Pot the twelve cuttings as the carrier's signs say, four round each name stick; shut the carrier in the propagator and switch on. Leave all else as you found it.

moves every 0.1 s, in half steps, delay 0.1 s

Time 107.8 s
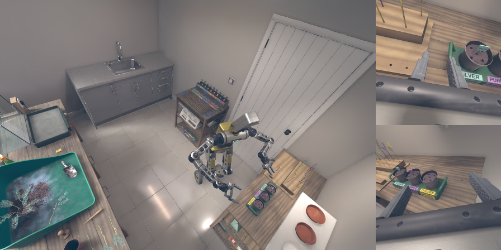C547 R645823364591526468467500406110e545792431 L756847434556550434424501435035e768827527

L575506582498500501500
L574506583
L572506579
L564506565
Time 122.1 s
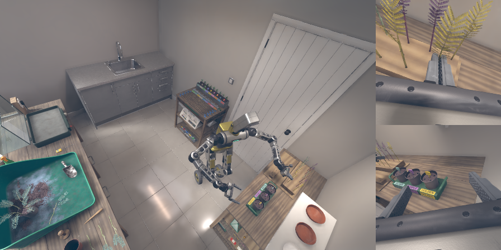C547 R645823364591526468467500406110e545792431 L801847421572542445439500421004e771821523

L500434500
L496418500
L485412500
L464414497500504500500
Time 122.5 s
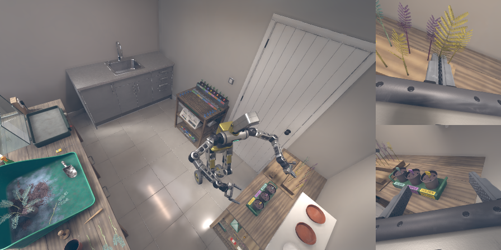C547 R645823364591526468467500406110e545792431 L801832421572542445439500421003e772817523

L439426492500506500500
L414450489500508500500
L396474487501510502500
L387492486501512502500
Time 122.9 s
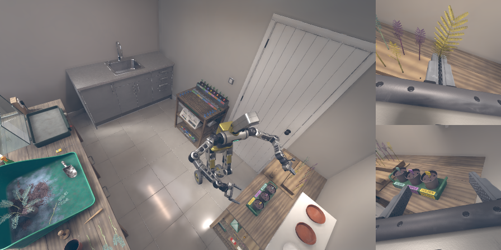C547 R645823364591526468467500406110e545792431 L786819419569542441435500424003e772815518

L385498487500512500500
L385500487500512500500
L386500485500512500500
L389500479500510500500
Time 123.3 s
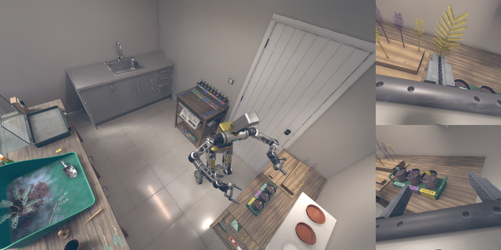C547 R645823364591526468467500406110e545792431 L761818417563543435428500430003e769819507

L390500472501508502500
L392502461501508502500
L398502448500508500500
L406500436
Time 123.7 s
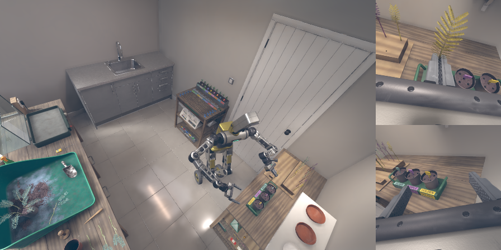C547 R645823364591526468467500406110e545792431 L738818410559543432424500435003e761823489

L411500428500504500500
L412500425
L413500427500504500500
L413500427500504500500
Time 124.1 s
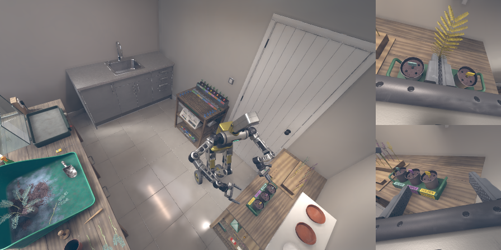C547 R645823364591526468467500406110e545792431 L718818395557543430423500437003e746823470

L416500423500504500500
L428500421500504500500
L449500419
L489500418
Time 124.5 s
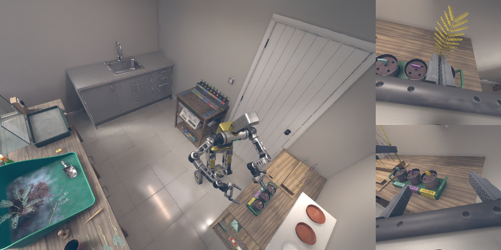C547 R645823364591526468467500406110e545792431 L701818379556543429421501438003e728819458

L524502420
L544502431
L543508446
L528522467
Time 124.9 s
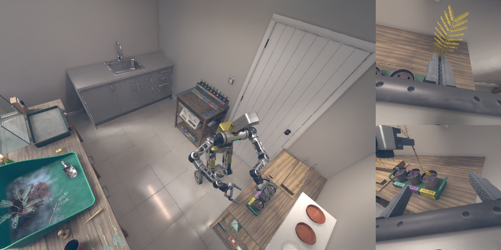C547 R645823364591526468467500406110e545792431 L706818363556543429421501438003e721814454

L514538486
L505538496
L504528499
hold
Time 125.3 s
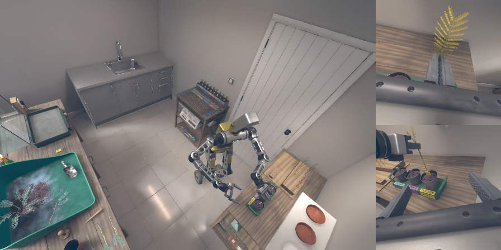C547 R645823364591526468467500406110e545792431 L708825360555543429421500439003e721816455

hold
L500500500
hold
L500502500
L500508500
L500516500
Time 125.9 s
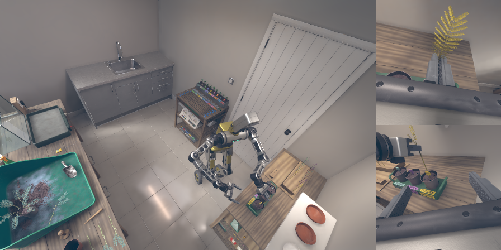C547 R645823364591526468467500406110e545792431 L708826360555543429421500439003e721817455

L500524500
L500528500
L500534500
L500540500
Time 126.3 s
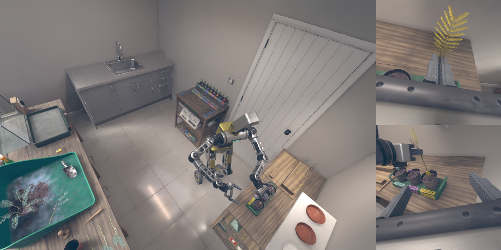C547 R645823364591526468467500406110e545792431 L708831360555543429421500439003e721819455

L500548500
L500550500
L498550501
L500546500500502500500
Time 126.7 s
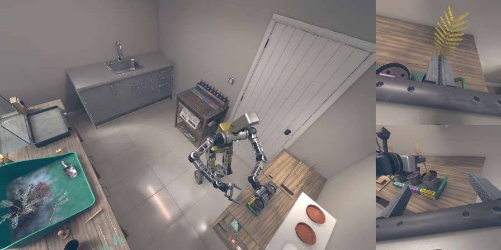C547 R645823364591526468467500406110e545792431 L708840360555543429421500439003e720823457

L500536500
L500522500
L498510501
L500504500
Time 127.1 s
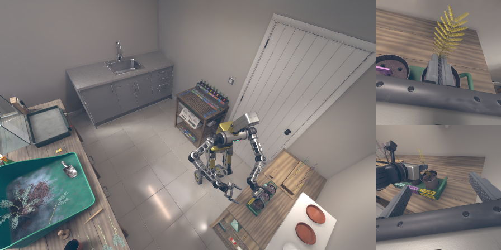C547 R645823364591526468467500406110e545792431 L708848360555543429421500439003e720827458

hold
hold
L500500500500500500510
hold
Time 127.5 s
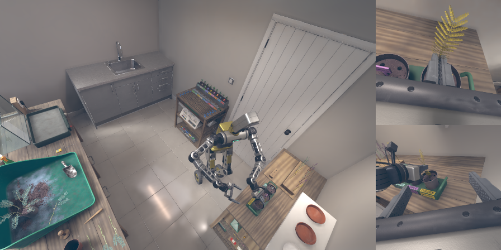C547 R645823364591526468467500406110e545792431 L708848360555543428421500439003e720827458

hold
hold
hold
hold
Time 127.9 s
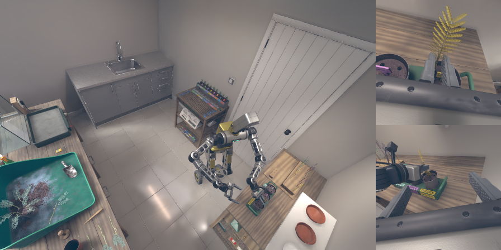C547 R645823364591526468467500406110e545792431 L708848360555543428421500439013e720827458

hold
L496496506
L489490515
L476482531
L463472547
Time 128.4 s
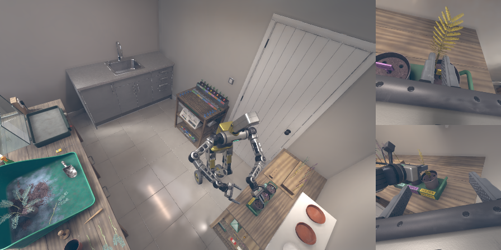C547 R645823364591526468467500406110e545792431 L706847362555543428421500439013e720827458

L459466559
L466464567
L496472571500498500500
L530482570
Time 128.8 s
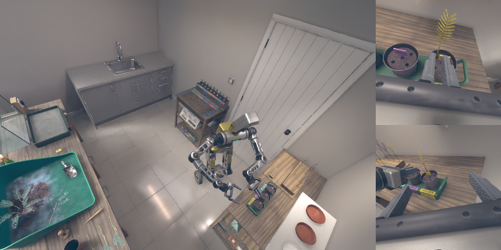C547 R645823364591526468467500406110e545792431 L699840375555543428420500440013e723828460

L560492571500496500500
L576496573
L584498572500496500500
L586498571500496500500
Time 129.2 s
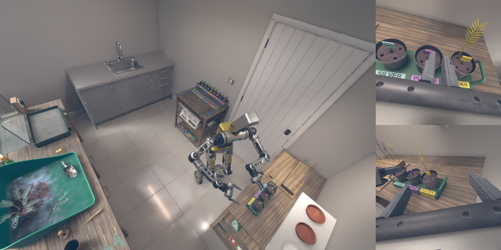C547 R645823364591526468467500406110e545792431 L712838391556543429421500438013e737831468

L586498571500496500500
L584500572499496498500
L585500569499496498500
L588500566500494500500
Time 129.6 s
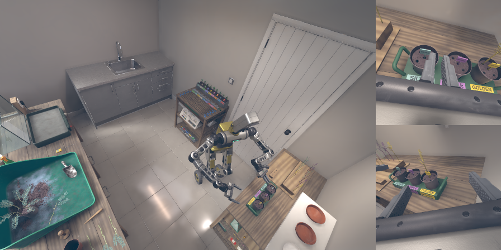C547 R645823364591526468467500406110e545792431 L730838406558542430423500436013e753831484

L591502563500494500500
L594504558500494500500
L598504552500492500500
L601504548500490500500
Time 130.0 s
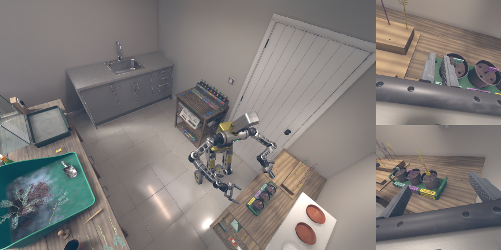C547 R645823364591526468467500406110e545792431 L750838419560542432426500433013e766826504

L600506547500490500500
L600508547502490499500
L602506546502488499500
L601508544500488500500
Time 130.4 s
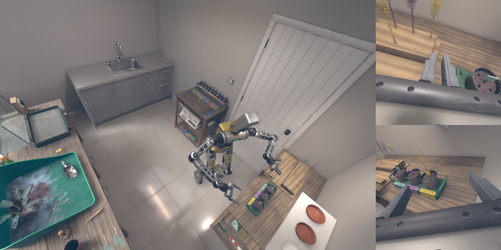C547 R645823364591526468467500406110e545792431 L772840429565543437431500428013e772817523

L601506544500490500500
L601508544500490500500
L598510535500492500500
L592516520500494500500
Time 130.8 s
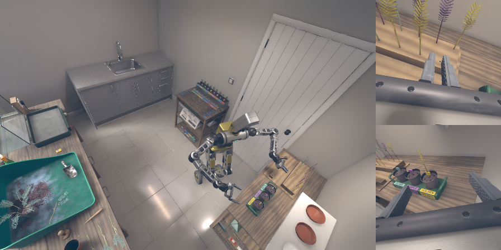C547 R645823364591526468467500406110e545792431 L793841438570542443437500423013e773806537

L580522501500494500500
L567526484
L551524476
L537518475
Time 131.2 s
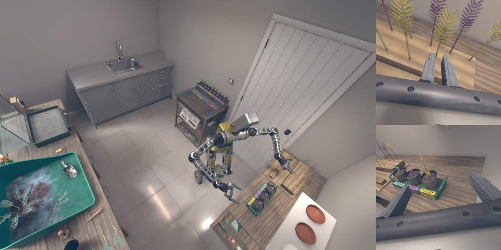C547 R645823364591526468467500406110e545792431 L810846437572543445439500421013e773805538

L526514479
L519512484
L512508491
hold
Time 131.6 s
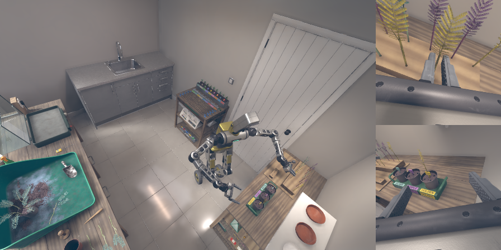C547 R645823364591526468467500406110e545792431 L815849433572542445439500421013e773810534

hold
hold
hold
L500500500500500500493
hold
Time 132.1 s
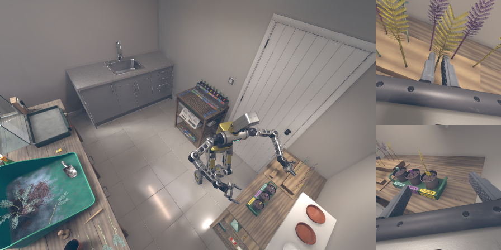C547 R645823364591526468467500406110e545792431 L815849433572542445439500421013e773810534

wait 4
L500496500
L500484500
L500466500
L500448500
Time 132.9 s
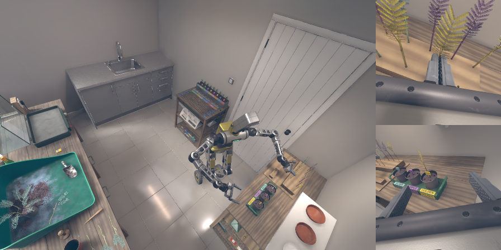C547 R645823364591526468467500406110e545792431 L815848433572542445439500421003e773810534

L498432501
L494418500
L483412496
L464416491500502500500
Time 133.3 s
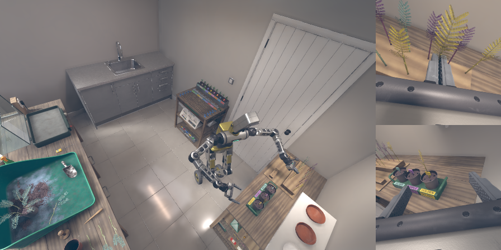C547 R645823364591526468467500406110e545792431 L815834433572542445439500421003e773806535

L440430483500506500500
L416454477500508500500
L399476473500508500500
L392492472500508500500e502516456
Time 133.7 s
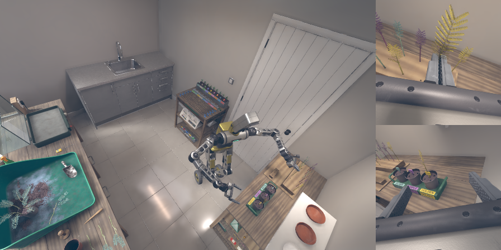C547 R645823364591526468467500406110e545792431 L803819430570542442436500423003e774805533

L390498472500508500500
L389500471501510502500
L389502471501510502500
L391500470500508500500
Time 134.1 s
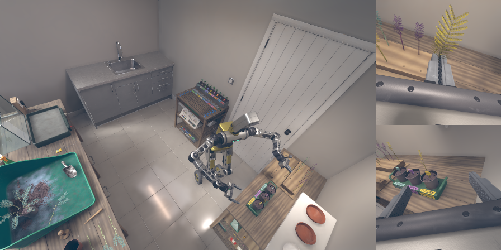C547 R645823364591526468467500406110e545792431 L779818424566543438431500427003e774810522

L389500471500508500500
L391500470500510500500
L392502465500510500500
L395502458500510500500
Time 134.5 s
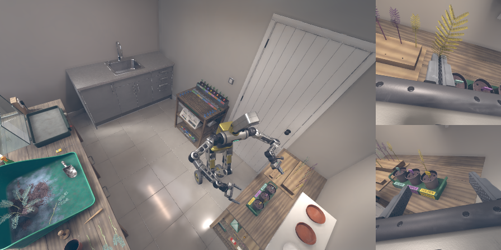C547 R645823364591526468467500406110e545792431 L755818418561543434427500432003e770816504

L400500447503510501500
L405500439501510502500
L409500433500510500500
L411500428500510500500
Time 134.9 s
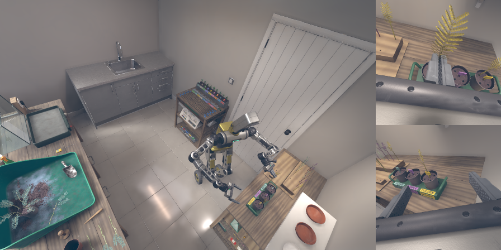C547 R645823364591526468467500406110e545792431 L733818407556544430422500438003e759819483

L413500427500510500500
L413500427500510500500
L414500424500510500500
L414500424500510500500
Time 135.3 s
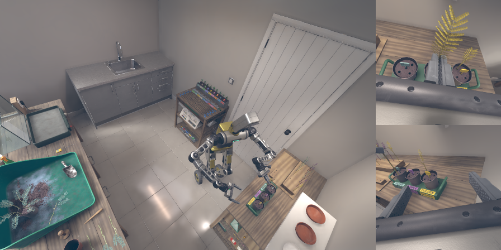C547 R645823364591526468467500406110e545792431 L715818392551544426418500443003e744818467

L419500425498510501500
L430500420498510501500
L454500415498508501500
L491500413500506500500
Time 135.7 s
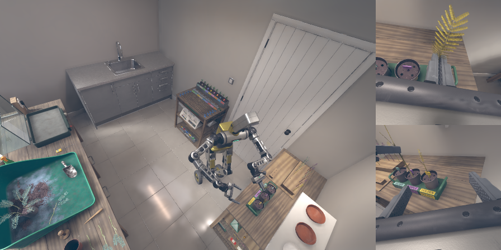C547 R645823364591526468467500406110e545792431 L697818375547544423414500448003e728815457

L522502418
L535504430
L531508447
L521526470
